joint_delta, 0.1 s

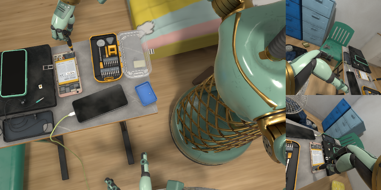R joints 118 49 54 67 -45 -48 -41, 521 -253 119, 11 0 -99, 75 66 8, 5, tips 13 30 104, 20 47 105, 5 48 106. L joints 170 22 -14 120 -109 30 150, 425 165 212, 19 -87 -45, -88 -35 32, 81, tips 13 10 103, 18 -89 104, 3 -89 105. Torso joints 418. Camera 398 200 853, -7 -29 -95, -97 22 0

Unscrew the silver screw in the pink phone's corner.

R618483343648342649874495t500510497i499496498m500495498 L498502501499501499498500
